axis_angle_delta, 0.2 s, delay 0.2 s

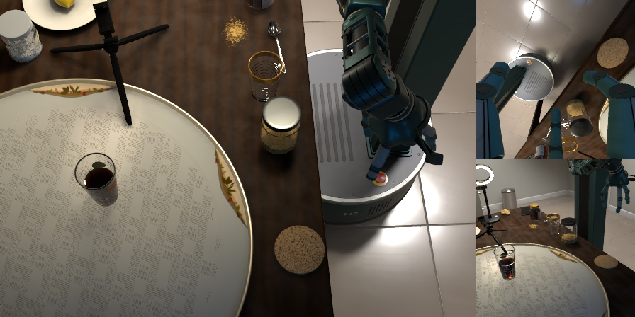R 77 426 194, 0 0 -100, 100 0 0, 106, tips 0 -84 153, 48 28 154, -38 22 156. Camera 372 948 1294, -2 -42 -91, -100 4 0

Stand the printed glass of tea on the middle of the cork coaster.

position: 0.4 0.0 0.0; rotation: 0.84 -0.34 -0.43 0.6; gripper: 9.9; thumb: 0.0 -0.3 -0.1; index: -0.4 -0.2 -0.2; middle: 0.5 -0.3 -0.3
